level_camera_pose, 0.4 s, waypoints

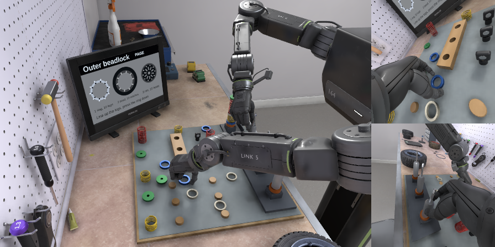R 221 482 691, 37 91 -21, -48 0 -88, 12, tips 13 22 104, 13 55 106, 6 37 53, -8 36 47, -18 35 43. L 12 576 556, 2 100 7, 88 2 -48, 26, tips 13 -13 105, 13 -65 105, 6 -37 62, -9 -34 56, -18 -32 50. Base. Camera 601, 2 57 82, 100 -3 0
R555620423537591479452500412012t500500500i500500500m500500500r500500500l500500500 L503644389502600507588502452026t500500500i500500500m500500500r500500500l500500500 B500500500

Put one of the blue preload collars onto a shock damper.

R548606423530595486458500409026t500488500i500512500m500499505r500499501l500500502 L503645389502600507588502452007t500495500i500508500
